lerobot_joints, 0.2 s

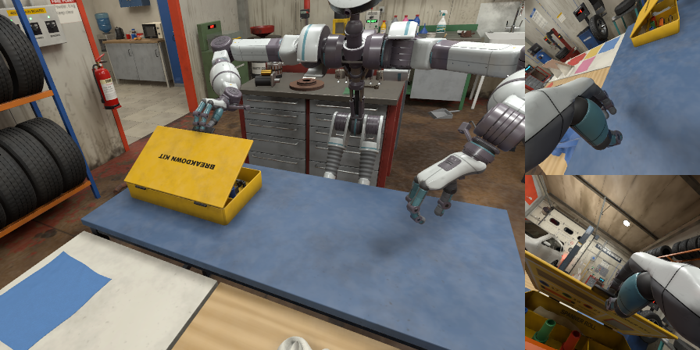R joints 70 93 -67 130 -33 -44 117, 675 -438 230, 80 -2 -60, 60 -2 80, 4, tips 22 44 153, 29 68 154, 6 69 154. L joints 120 58 -101 81 116 -53 -40, 822 365 154, 1 1 -100, -60 80 0, 40, tips 21 -28 153, 30 -88 155, 6 -88 155. Torso joints 456. Base. Camera 1564 293 668, -76 -41 -51, -44 89 -7
{"right_j1.pos": 70.3, "right_j2.pos": 93.2, "right_j3.pos": -66.5, "right_j4.pos": 129.9, "right_j5.pos": -32.7, "right_j6.pos": -43.8, "right_j7.pos": 117.1, "right_grip.pos": 4, "right_thumb_x.pos": 22.1, "right_thumb_y.pos": 43.9, "right_thumb_z.pos": 152.9, "right_index_x.pos": 29.5, "right_index_y.pos": 68.4, "right_index_z.pos": 153.9, "right_middle_x.pos": 6.2, "right_middle_y.pos": 68.6, "right_middle_z.pos": 153.8, "left_j1.pos": 120.0, "left_j2.pos": 58.5, "left_j3.pos": -100.7, "left_j4.pos": 81.1, "left_j5.pos": 115.6, "left_j6.pos": -52.6, "left_j7.pos": -39.7, "left_grip.pos": 33, "left_thumb_x.pos": 21.5, "left_thumb_y.pos": -27.7, "left_thumb_z.pos": 153.3, "left_index_x.pos": 30.0, "left_index_y.pos": -88.1, "left_index_z.pos": 154.7, "left_middle_x.pos": 5.9, "left_middle_y.pos": -87.8, "left_middle_z.pos": 154.8, "t1.pos": 456.2, "forward.pos": 0.0, "left.pos": 0.0, "turn_left.pos": 0.0}

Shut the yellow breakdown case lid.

{"right_j1.pos": 67.4, "right_j2.pos": 93.0, "right_j3.pos": -69.9, "right_j4.pos": 129.9, "right_j5.pos": -43.7, "right_j6.pos": -48.4, "right_j7.pos": 124.6, "right_grip.pos": 0, "right_thumb_x.pos": 23.2, "right_thumb_y.pos": 52.3, "right_thumb_z.pos": 150.6, "right_index_x.pos": 30.0, "right_index_y.pos": 65.2, "right_index_z.pos": 152.9, "right_middle_x.pos": 6.3, "right_middle_y.pos": 65.3, "right_middle_z.pos": 152.4, "left_j1.pos": 120.0, "left_j2.pos": 58.5, "left_j3.pos": -100.7, "left_j4.pos": 81.1, "left_j5.pos": 115.6, "left_j6.pos": -52.5, "left_j7.pos": -39.6, "left_grip.pos": 33, "left_thumb_x.pos": 21.7, "left_thumb_y.pos": -27.3, "left_thumb_z.pos": 153.3, "left_index_x.pos": 30.0, "left_index_y.pos": -88.3, "left_index_z.pos": 154.7, "left_middle_x.pos": 5.9, "left_middle_y.pos": -87.9, "left_middle_z.pos": 154.8, "t1.pos": 456.3, "forward.pos": 0.0, "left.pos": 0.0, "turn_left.pos": 0.0}
